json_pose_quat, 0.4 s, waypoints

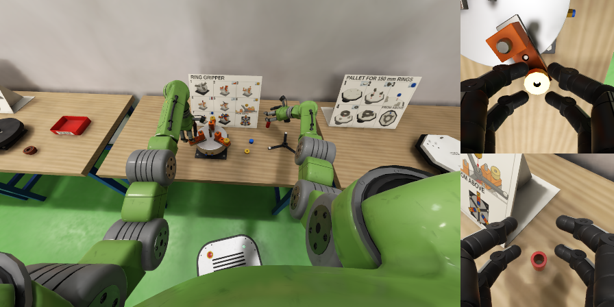R 754 -395 104, 71 34 -62, 42 -91 0, 40, tips 18 -28 147, 18 28 147, -18 28 146, -18 -28 147. L 635 75 142, 0 0 -100, -96 27 0, 19, tips 19 18 146, 18 -17 147, -18 -17 147, -18 17 147. Base. Camera 104 -16 739, 55 -11 -83, -21 -98 0
{"right": {"position": [0.754, -0.395, 0.104], "rotation": [0.096, -0.878, -0.195, -0.427], "gripper": 0.040, "thumb": [0.018, -0.028, 0.147], "index": [0.018, 0.028, 0.147], "middle": [-0.018, 0.028, 0.146], "ring": [-0.018, -0.028, 0.147]}, "left": {"position": [0.635, 0.075, 0.142], "rotation": [0.001, 0.605, -0.796, -0.001], "gripper": 0.019, "thumb": [0.019, 0.018, 0.146], "index": [0.018, -0.017, 0.147], "middle": [-0.018, -0.017, 0.147], "ring": [-0.018, 0.017, 0.147]}, "base": [0.000, 0.000, 0.000]}

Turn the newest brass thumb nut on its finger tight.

{"right": {"position": [0.753, -0.395, 0.104], "rotation": [0.096, -0.877, -0.195, -0.428]}, "left": {"position": [0.635, 0.076, 0.143], "rotation": [-0.002, 0.891, -0.455, 0.000], "gripper": 0.020, "thumb": [0.019, 0.019, 0.146], "index": [0.018, -0.018, 0.147], "middle": [-0.018, -0.018, 0.147], "ring": [-0.018, 0.018, 0.146]}, "base": [0.000, 0.000, 0.001]}
